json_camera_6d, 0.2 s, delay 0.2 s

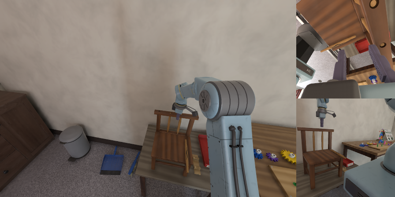R 187 120 731, 0 82 57, 46 -50 73, 40. Camera 1487, 0 -82 -57
{"arm": {"position": [0.187, 0.120, 0.731], "rotation": [-0.890, -0.261, 0.374, 0.456, -0.503, 0.734], "gripper": 0.040}}

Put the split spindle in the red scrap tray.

{"arm": {"position": [0.186, 0.157, 0.683], "rotation": [-0.724, -0.386, 0.572, 0.690, -0.407, 0.598], "gripper": 0.040}}
